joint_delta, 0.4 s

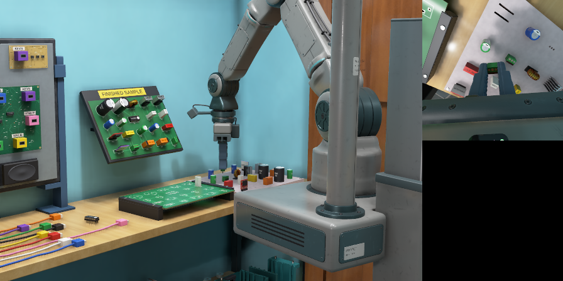R joints 12 38 10 104 -10 40 -47, 567 -34 56, -1 0 -100, 78 -62 0, 15. Torso joints 510. Base. Camera -937 1014 407, 82 -55 -15, -56 -83 0

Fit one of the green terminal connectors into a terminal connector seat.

R506458546595458458398485 B500500500
